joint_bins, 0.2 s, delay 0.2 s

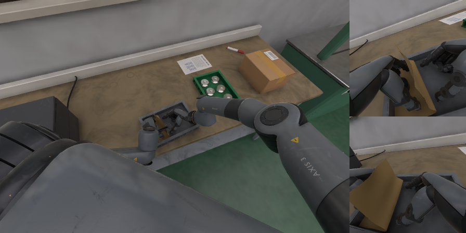R joints 75 -2 -123 43 -154 -27 -54, 437 208 845, -54 47 -70, 70 71 -7, 52, tips 17 -1 124, 28 93 127, 6 43 74, -13 40 66. L joints -12 50 -51 115 -22 -72 133, 385 252 846, 25 -17 -95, -53 -85 1, 56, tips 17 3 124, 28 -95 125, 6 -44 75, -13 -40 67. Torso joints 805. Camera 112 28 1544, 47 21 -86, 41 -91 0

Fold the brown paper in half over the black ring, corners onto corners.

126 132 137 133 113 132 133 144 128 127 128 128 132 128 128 128 128 128 128 128 126 130 128 130 131 122 125 151 128 128 128 128 128 128 128 128 128 128 128 128 128
